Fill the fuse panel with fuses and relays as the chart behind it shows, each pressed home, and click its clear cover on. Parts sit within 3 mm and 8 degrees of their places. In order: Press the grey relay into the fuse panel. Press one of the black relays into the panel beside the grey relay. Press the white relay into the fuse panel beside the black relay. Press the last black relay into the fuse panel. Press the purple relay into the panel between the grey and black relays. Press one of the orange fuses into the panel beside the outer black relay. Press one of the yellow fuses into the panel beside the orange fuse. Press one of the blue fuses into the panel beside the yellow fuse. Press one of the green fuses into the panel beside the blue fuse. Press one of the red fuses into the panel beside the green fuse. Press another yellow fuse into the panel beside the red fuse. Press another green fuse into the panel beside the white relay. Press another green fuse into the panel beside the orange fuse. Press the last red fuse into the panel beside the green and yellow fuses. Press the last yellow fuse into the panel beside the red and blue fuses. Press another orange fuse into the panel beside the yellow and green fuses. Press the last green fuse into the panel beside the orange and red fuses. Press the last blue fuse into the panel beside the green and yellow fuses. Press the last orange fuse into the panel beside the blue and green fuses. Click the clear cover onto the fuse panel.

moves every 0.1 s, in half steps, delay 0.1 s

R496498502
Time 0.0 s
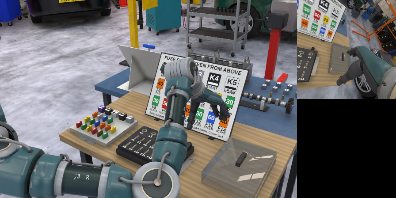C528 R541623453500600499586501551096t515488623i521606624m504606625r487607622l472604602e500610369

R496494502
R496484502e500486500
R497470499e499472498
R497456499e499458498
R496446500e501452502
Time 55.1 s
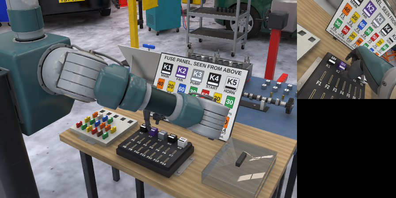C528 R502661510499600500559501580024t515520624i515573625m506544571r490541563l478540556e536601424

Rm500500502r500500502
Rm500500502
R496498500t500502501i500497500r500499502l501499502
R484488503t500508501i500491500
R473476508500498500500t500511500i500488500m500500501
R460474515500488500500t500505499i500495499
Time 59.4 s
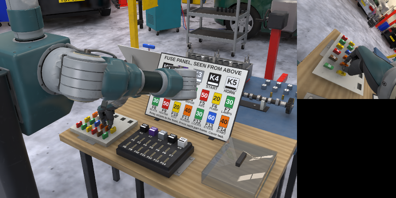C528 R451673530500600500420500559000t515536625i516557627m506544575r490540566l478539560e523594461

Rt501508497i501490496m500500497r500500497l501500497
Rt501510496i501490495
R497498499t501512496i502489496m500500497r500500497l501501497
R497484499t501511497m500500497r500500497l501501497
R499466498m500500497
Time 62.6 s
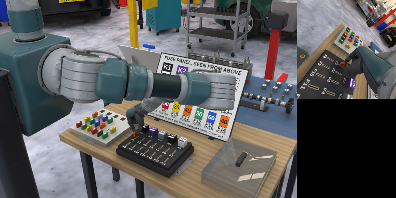C528 R484665505500600501420499560000t515537624i516556626m507544563r490542556l478541551e542584428

R499508494t504525489i505475488m500501501r500501501l500500501
R499510494t505536481i507465479
R500512496i508464479l501500500
R500516496m500500499r500500499
R500518496l500501499
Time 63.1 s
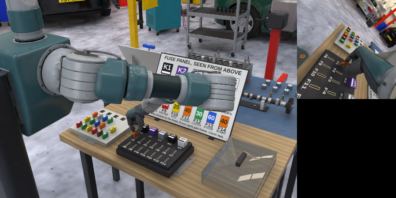C528 R484666505500600502420499560000t516538624i516555626m507545564r490543557l478541552e542585427

R500522496
R500524496
R500522496
hold
R499516494
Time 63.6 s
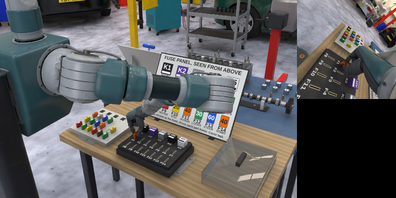C528 R484668505499600502420498560000t515539623i516556626m507545563r490543556l478542551e542586427

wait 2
R500510496t503518493i504480492
R498502496t500499500i500499500
R498500496i500501500
R498498496t500498500i500501500
R496482497t500498500i500501499
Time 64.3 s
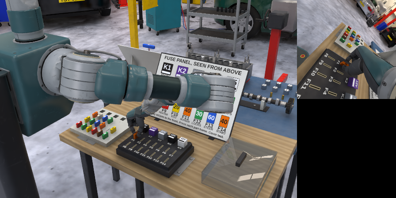C528 R484667505500600501420499560000t515537624i516558626m507545563r490543556l478542551e542586428

R492464502t500497500i500501499
R465458524i500502499e498478532
R434466547t500498500i499504500m500500502r500499502l500499501
R411482565497498499500t500498500i499502500m500499505l501498503
R407498569t500498501i500501500m500497506r500498506l501498506
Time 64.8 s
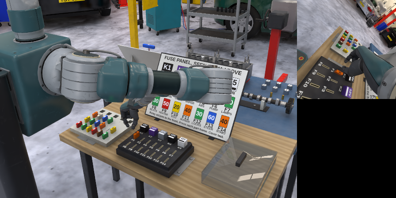C528 R474660513500600501420500560005t515534624i515562626m507544565r490542558l478541552e539583438

R411516565m500499506r500499504l500499504
R424532554l500500502e451530574
R450546535m499501504r500500502l500500502e460530550
R473552517
R489544505r500500502
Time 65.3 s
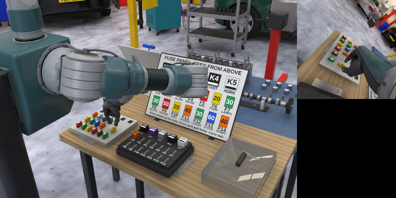C528 R458669525500600500420500559006t515532625i516562625m506543572r490541563l478540558e529590455

R496528500m500500502r500500502l500500501
R497514499
R497506499r500500502l501500501
hold
Rl501499501
R497500499
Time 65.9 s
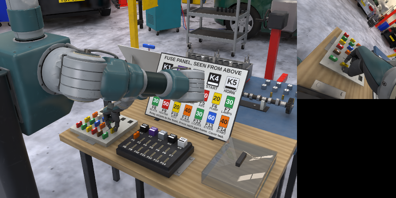C528 R458673525500600500420500559006t515532625i516562625m506543574r490541566l479539560e527593455

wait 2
Rt500506500i500495500
R497502499
Rt500506500i500495500
Rt500505500i501494500
Rt501504499i501496499
Rt501508497i501492497m500500498r500500498l500500498
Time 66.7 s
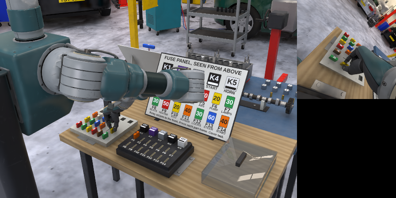C528 R458673525500600500420500560000t515537625i516558626m506543574r490541566l479539560e527593455

Rt501511496i501490496m500500497r500500497
R497498499m500500497l501500497
R497482499t501511496i502489496m500500497r500500497
R499464498m500500497r500500497l501501497
R509440491m500500497
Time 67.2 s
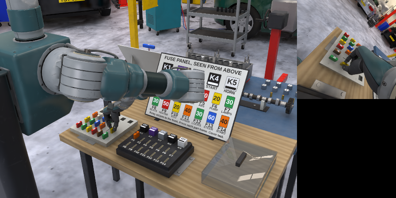C528 R458671525500600500420500559000t515538624i516557626m506544570r491541562l480539557e528592455

R525428479m500500497r499500497l500500498
R548434461m500500497l500500498e544452452
R567452446m500500497r500501497l500500498e549458430
R579474438e544472417
R580492435m500500497r500501498l500501498e538484409
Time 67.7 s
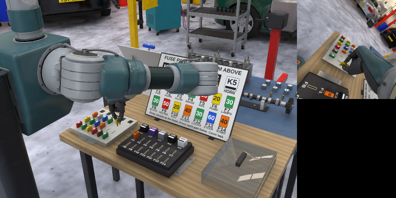C528 R469656516500600501420500560000t515538624i516557626m506544566r490541558l479540553e539582440

R575504440e528490416
R567508446
R553514457m500501499r499501499l500501499
R540518468
R524518482
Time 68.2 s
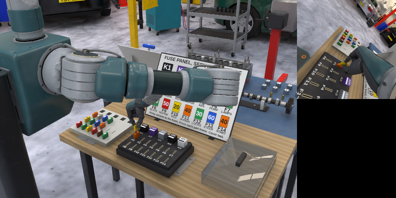C528 R487658503500600500419500559000t515538624i516557626m506544563r490542556l478541551e544581423

R511516490
R501510497
R497504499
hold
hold
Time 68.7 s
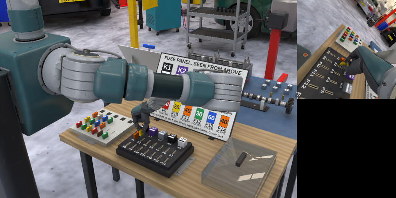C528 R489661501500600500419500559000t515538624i516557626m506545563r490542556l478541551e544582421

hold
R497508499501502502500
R499518498501504502500
R499520498
R499514498
R498510501
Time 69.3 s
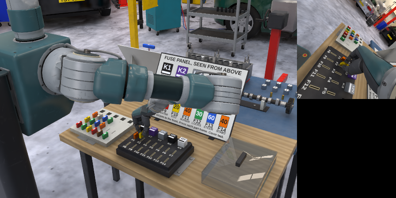C528 R490664501499600500420499561000t515538624i516557626m506545563r490542556l478541551e543584421

R497510499
hold
R497504499
hold
hold
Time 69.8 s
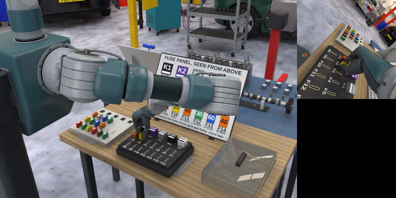C528 R490665501499600501421499561000t515538624i516557626m506545563r490542556l478541551e543584421

R498506496t502514496i502486495r500501500
R500508496t504525489i505475488m500500501r500500501l500500501
R500510496500500500500t506536481i508465480
R500514496t506536481i508464479
R498516496r500501499
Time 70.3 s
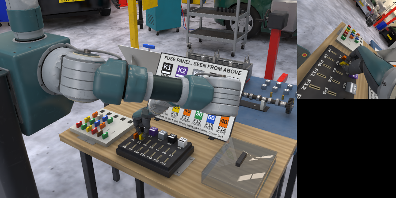C528 R490666501499600501420498561000t515539624i516556625m506545564r490542557l478541552e543585421

R498520496m500500499l501500499
R500524496
R500526496e498506505
hold
R500518496
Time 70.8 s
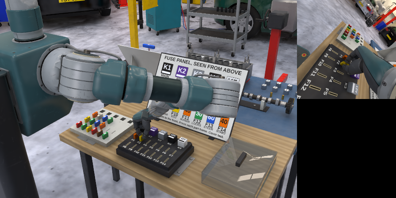C528 R490668501499600501421498561000t515540624i516556625m506545563r490543556l478541551e543585421

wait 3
R498510496t502519492i504480492
R498504496t500499500i500499500
R498502496i500501500
R499496498t500499500i500501500
R496482497t500499500i500501500
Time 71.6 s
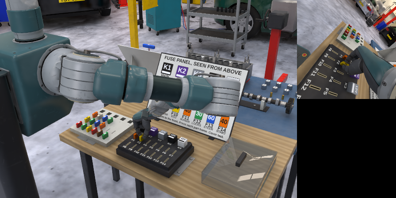C528 R490668500499600501421499561000t515538624i516559626m506545563r490543556l478541551e543585421

R492466502t500498500i500501499
R467460520t500496500i499503499
R440464542t500496500m500500502r500499501l500499501
R418478559500498500500i500501500r500500503l501497503e482498584
R409490566t500498500m500499507r500499504l500498505
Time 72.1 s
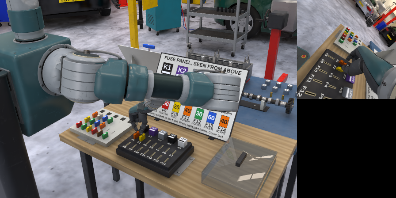C528 R483660506499600501421499561005t515534624i515562625m506545564r490542557l478541551e542583430

R406496567499498498500i500499500m500499504r500497504
R405498565m500499507r500498506l500500502
R408498566m500500505l501500502e450512595
R408500566m500500505
R408504566502498499500r500500502l501500502
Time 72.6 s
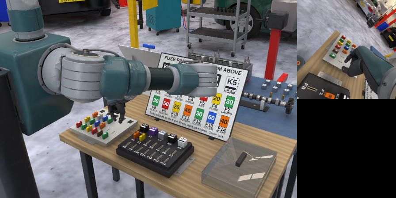C528 R460659523500600500420500560005t515532624i515562625m507543572r490540564l479539557e530585455

R409510564l500500502
R417522558
R430534549l500500502e436524555
R457546531
R478548515
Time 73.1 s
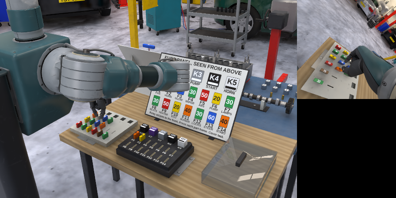C528 R440665538500600500419500559005t515532624i515561625m507543574r490540566l478539559e514592471

R495540503
R497528499
R499514498
R497506499
hold
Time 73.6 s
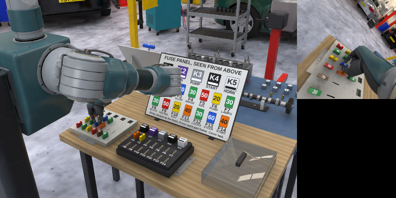C528 R438672539500600500419500559005t515532624i515561625m507543574r490540566l479539560e512596470

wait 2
Rt500504500i500496500
R499502498
Rt500504500i501496500
Rt500504500i501495500
Rt500500501i500499500
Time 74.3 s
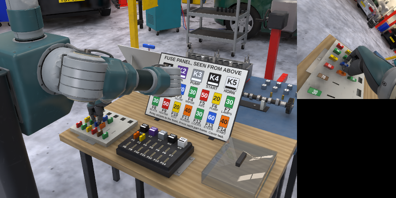C528 R438673539500600500419500559000t515536624i516558625m507543574r490540566l479539560e512596470

Rt500503499i500496499m500500499l500500499
Rt501508497i501492497m500500497r500500497l501500497
R497498499t501510496i502491496
R496480497t501510497i502490497m500500497r500500497l501501497
R500458496m500500497r500500497l501501497
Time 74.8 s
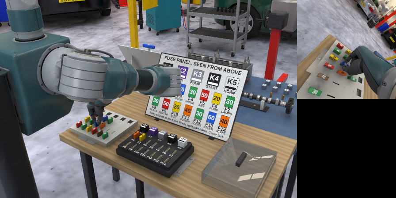C528 R438673539500600500419500559000t515537624i516556625m507544571r490540563l479539557e512595470

R515434486i501490497m500500497
R533424471m500500497r500500497l500500498e550450479
R559436452m500500497r500501497l500500498e565452456
R578460436e571464435
R592482427m500500497r500501498l500501498
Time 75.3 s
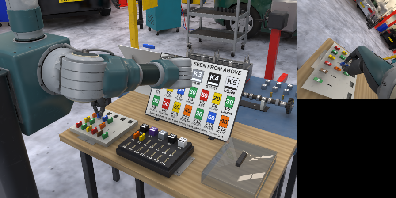C528 R447657532500600501420499559000t515537624i516556626m507544567r490540559l479540553e526585462

R593494426
R593500426497500499500
R592502429m500501498r500501499l500501499
R591500430e544482401
R590500428e537482400
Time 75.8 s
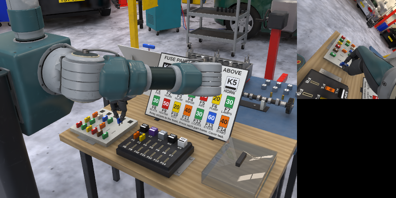C528 R472656514500600501420500559000t515537624i516556626m507544564r490541557l478541552e540582437

R587502432r499501499e529486402
R579508438e519492411
R564512449e511496430
R548516461
R529520477
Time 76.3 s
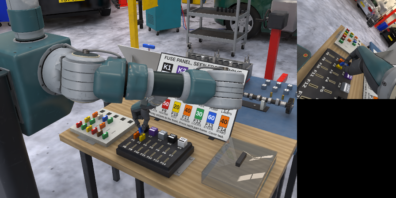C528 R491657499500600500419500559000t515537624i516556626m507545563r490542556l478542551e545579419

R513518489
R503512496
hold
hold
R496500500
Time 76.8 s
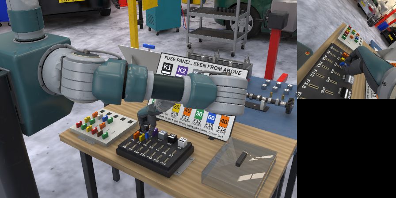C528 R495661496500600500419500559000t515537624i516556626m507545563r490542556l478542551e545581415

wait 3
R500506500502504504500
R500514500503508505500
R501516497
R497514499
R497512499
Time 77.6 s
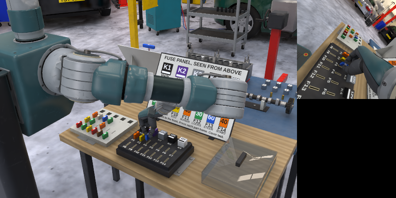C528 R496663496498600501421498562000t515537624i516556626m507545563r490542556l478542551e544582414

R496510500
hold
hold
R496502497500502500500
hold
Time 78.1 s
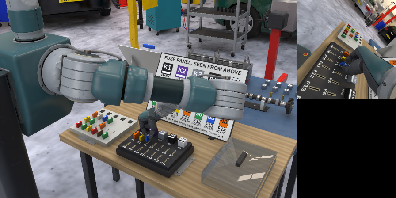C528 R496665496498600501421497562000t515537624i516556625m507545563r490542556l478542551e544583414

R497502499500500500500
R497502499
Rt502510497r500501499
Rt503514495i502487495r500501500
R498504496t504525490i505477489m500500501r500500501l501500501
R500508496t505535481i507466480
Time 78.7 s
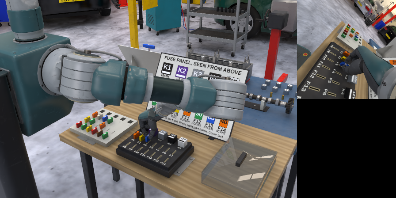C528 R496665496497600501422497562000t515537624i516556625m507545563r490543556l478542551e544583414

R502510495
R501514497t505535482m500500499r500500499l500500499
R501516497
R500518496i507465480r500501499
R500522496
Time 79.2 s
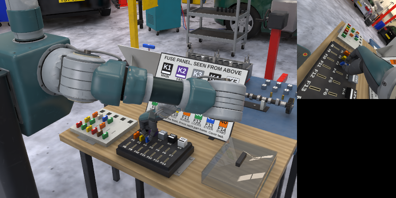C528 R496666496497600502422497562000t515539624i516556625m507545563r490542556l478542551e544584414

R500526496
hold
hold
R500518496
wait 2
R498510496t502518493i503481492
R498504496t500499500i500499500
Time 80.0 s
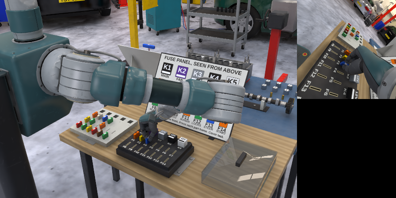C528 R496668496497600502422496562000t515539624i516556625m507545563r490543556l478542551e544585414

R499502498i500501500
R499498498t500499500i500501500
R496482497t500498500i500501500e504484498
R491466500t500497500i500501500
R466460512t500497500i500502499
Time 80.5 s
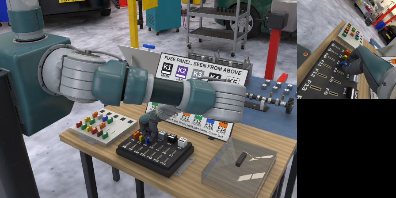C528 R496666496497600501422497562001t515536624i516560626m507545563r490543556l478542551e544582414

R436464524500498500500t500497500m500500502r500499501l500499501
R411476536499496498500m500500504r500500503
R400490541t500498500m500499504r500498506l501498505
R396498541499498498500m499499507r500499503l501499504e480512587
R396500538499498498500m499500504r500497504l501498504e473514588
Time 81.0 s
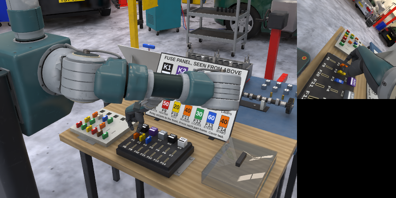C528 R481660502498600501421498561005t515533624i516562625m507544566r490542559l478540553e543582426

R396502538499496498500m499501504r500499505l500499504e466520587
R398510538m500500502e460528583
R410524534501498497500m500500502r500500502
R427536528m500500502r500500501
R453544518m500500502
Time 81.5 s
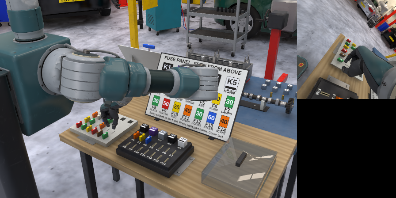C528 R454663513500600500419500559005t515532624i516562625m506544572r490540565l478539559e532590450

R477546509
R494538501
R497526499
R497512499l500500501
R497506499
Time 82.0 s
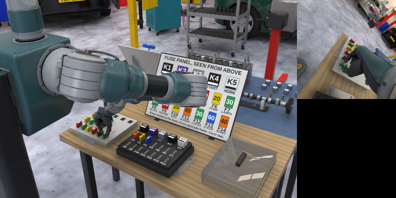C528 R450672515500600500419500559005t515532624i516562625m506544574r490540566l478539559e528596452

hold
hold
hold
R496502500t500503500i500496500
R496504500
Ri500496500
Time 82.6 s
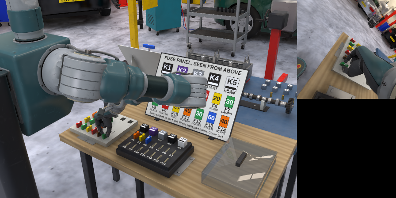C528 R450673515500600500419500559003t515533624i516560625m506544574r490540566l478539560e528596452

Rt500503500i500496500
Ri500496500
Rt500499500i500499500
Rt501503499i501496498r500500499l501501499
R497498499t501508498i501492497m500500497r500500497l501501497
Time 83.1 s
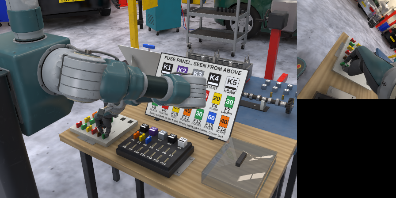C528 R450673515500600500419500559001t515535624i516557626m506544574r490540566l478539560e528596452

R497482499t501510497i501491497
R501460497m500500497r500500497l501500497
R515436490t501509497m500500497r500500497l501500498
R536424483i502491497m500500497l500500498
R563434470m500500497r500500497l500500498e547440449
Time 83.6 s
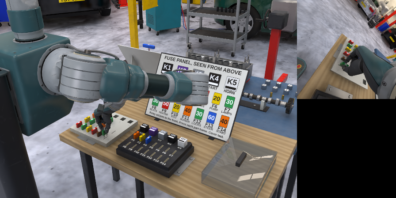C528 R452664514500600501420500559000t515536624i516556625m506544570r490540562l479540556e533590448

R585456459e547446431
R597480453m500500497r500501497l500501498e544460415
R601494452e536470409
R602498453
R600500454m500500497r500501498l500501498
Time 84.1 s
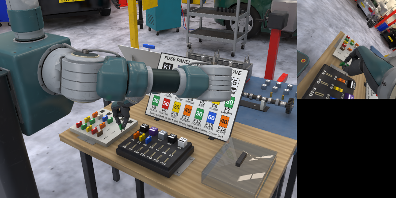C528 R476656503500600501419500559000t515537624i517556625m506544566r490541558l479540553e543579427

R595504457
R587506460
R570512466m500501499r499501499
R554518474
R531520485
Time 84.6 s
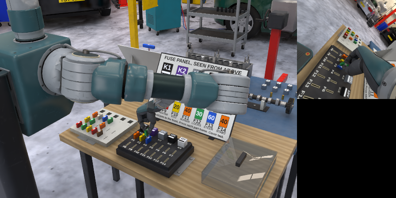C528 R498657493500600500419499559000t515537624i517556625m506545563r490542556l478541551e545579410

R514518493e500500496
R502510499
R497504499
hold
hold
